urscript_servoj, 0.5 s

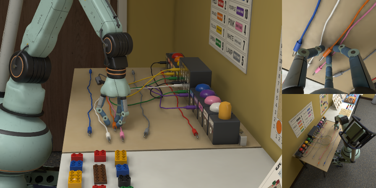R joints 69 12 114 15 51 -65, 167 -383 759, -4 2 -100, 97 -22 -4, 26, tips 0 -21 147, 18 11 147, -18 10 146. Torso joints 26. Base. Camera -372 -1710 1292, 41 86 -29, 90 -43 1
servoj([1.2021, 0.2066, 1.9959, 0.2598, 0.8943, -1.1395])
rq_move(209)
set_thumb([0.000, -0.021, 0.147])
set_index([0.018, 0.011, 0.147])
set_middle([-0.018, 0.010, 0.146])
set_torso([0.026])
set_base([0.000, 0.000, 0.0000])

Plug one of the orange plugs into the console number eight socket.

servoj([1.1975, 0.2189, 2.0028, 0.2632, 0.8747, -1.1407])
rq_move(208)
set_index([0.018, 0.010, 0.146])
set_base([0.000, 0.000, -0.0001])
